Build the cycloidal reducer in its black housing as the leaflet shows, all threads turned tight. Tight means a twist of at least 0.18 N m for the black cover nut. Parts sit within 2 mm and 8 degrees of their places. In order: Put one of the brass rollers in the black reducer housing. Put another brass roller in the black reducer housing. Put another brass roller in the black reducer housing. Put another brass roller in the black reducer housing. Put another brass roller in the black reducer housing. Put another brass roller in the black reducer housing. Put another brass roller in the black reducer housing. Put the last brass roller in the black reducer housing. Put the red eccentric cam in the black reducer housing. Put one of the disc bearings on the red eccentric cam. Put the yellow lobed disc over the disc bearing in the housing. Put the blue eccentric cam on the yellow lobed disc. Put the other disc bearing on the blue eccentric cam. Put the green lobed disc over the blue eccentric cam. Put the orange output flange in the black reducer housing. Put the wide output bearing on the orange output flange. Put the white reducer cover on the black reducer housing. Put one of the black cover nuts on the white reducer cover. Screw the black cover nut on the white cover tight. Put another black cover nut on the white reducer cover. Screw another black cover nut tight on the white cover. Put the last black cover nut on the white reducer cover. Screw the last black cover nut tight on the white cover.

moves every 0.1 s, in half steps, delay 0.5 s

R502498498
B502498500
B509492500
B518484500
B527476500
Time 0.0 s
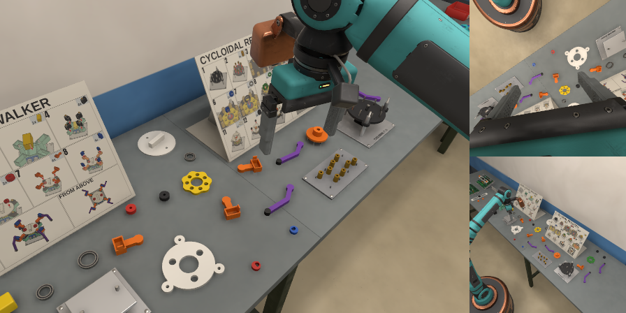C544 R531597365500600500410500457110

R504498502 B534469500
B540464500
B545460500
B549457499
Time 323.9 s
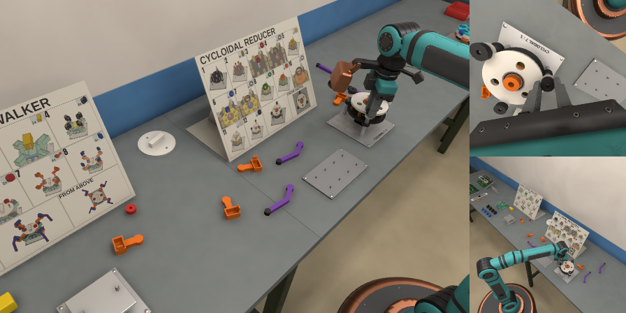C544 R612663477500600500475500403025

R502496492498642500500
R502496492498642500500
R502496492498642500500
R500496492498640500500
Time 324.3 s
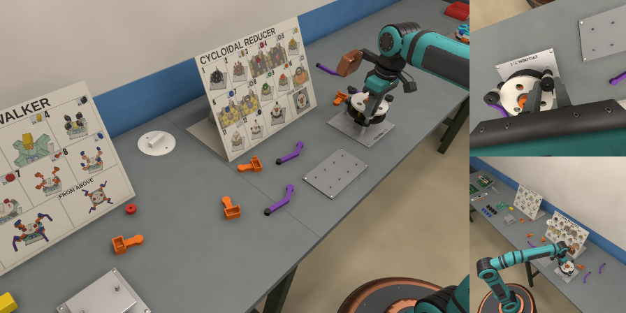C544 R613663477500600501409500459025

R500496492498640500500
R500496494498642500500
R500496494500642500500
R500496494500634500500
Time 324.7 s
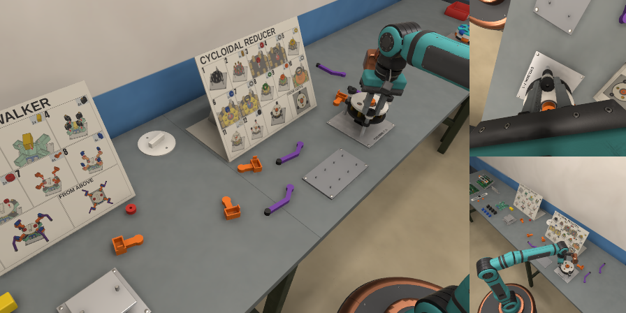C544 R613663477500600501407500537025

R500496494500598500500
R500496496498556500500
hold
hold
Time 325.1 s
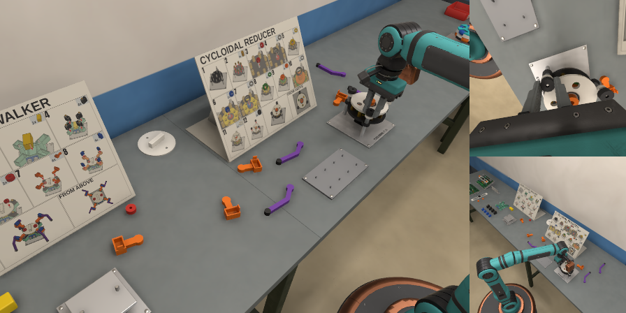C544 R613663477501600501462500592025

hold
hold
R502498494500540500500
R502498494500572500500
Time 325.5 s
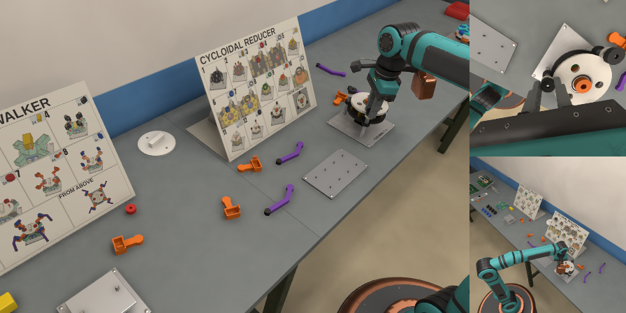C544 R613663477500600501502499600025

R502498494500572500500
hold
hold
hold
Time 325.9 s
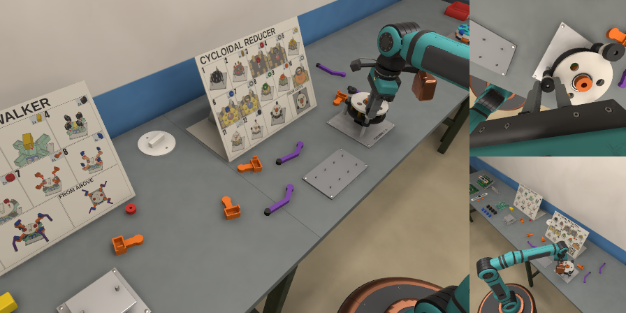C544 R613663477500600500504500600025

hold
hold
R500498496500502500510
R500498496500500500508
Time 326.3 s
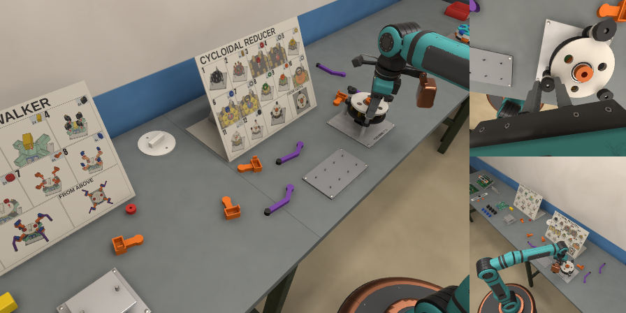C544 R613663477500600501537499593025

hold
hold
hold
hold
R500480498500500500529
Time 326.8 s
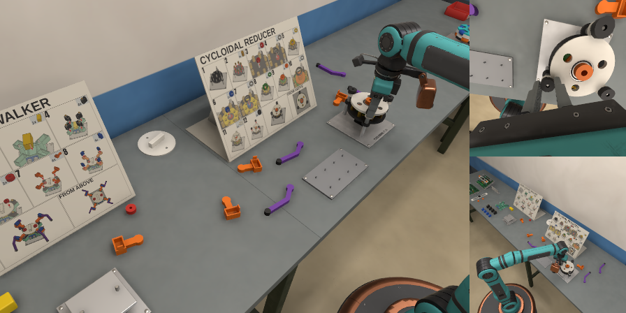C544 R613663476501600501538499593033

R500462498
R502432494
R504412490
R508404478
R515406466
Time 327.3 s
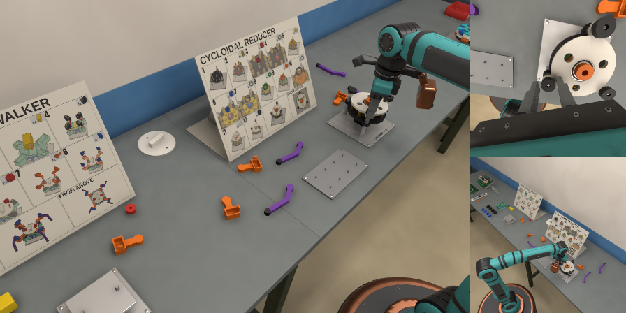C544 R613663476501600500538499593034

R521418448
R527430434500500502500
R533446417
R540456403
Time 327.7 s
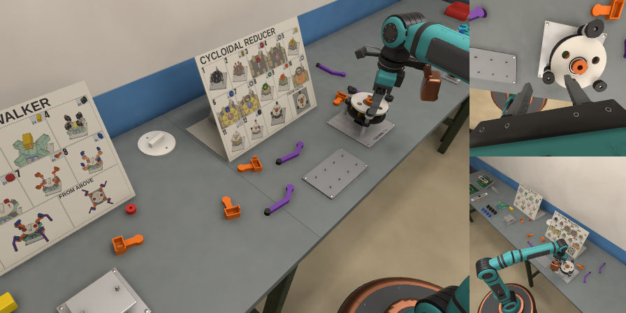C544 R613651475501600500538499593062

R544468393
R546476393
R540486407
R529492429
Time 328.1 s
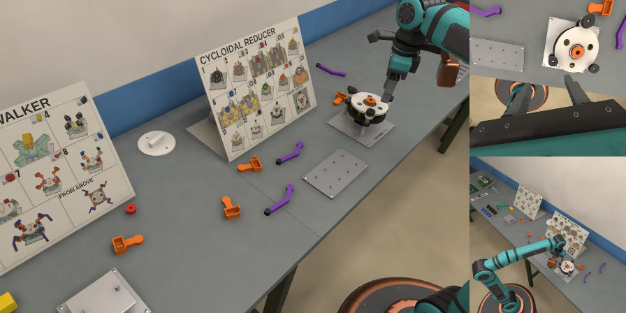C544 R616640468500600501538499593062

R517498458
hold
hold
hold
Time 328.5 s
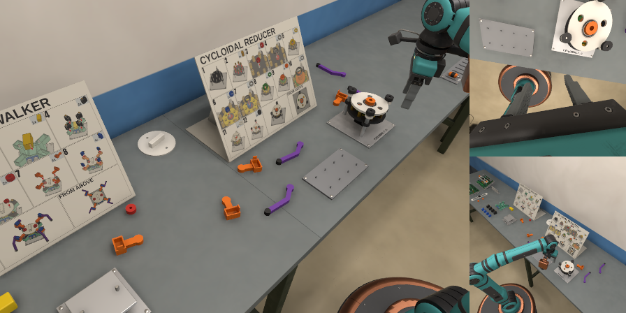C544 R624634449500600501538499593062

hold
hold
hold
hold
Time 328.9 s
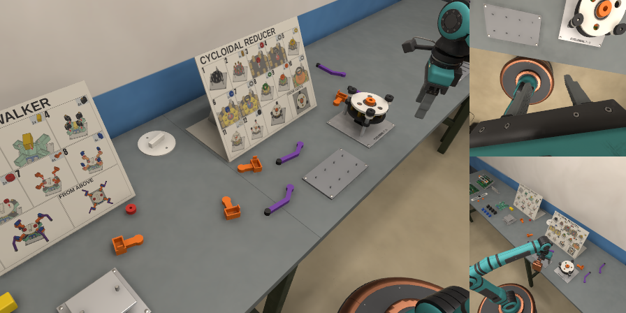C544 R626634444500600501538500593062

hold
hold
hold
hold
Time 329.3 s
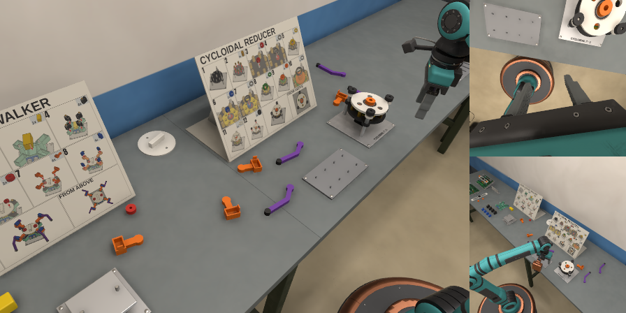C544 R626634444500600500538500593062

hold
hold
hold
hold
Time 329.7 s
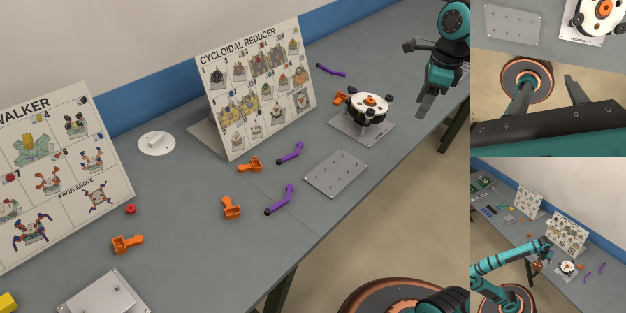C544 R626634444500600500538500593062

done
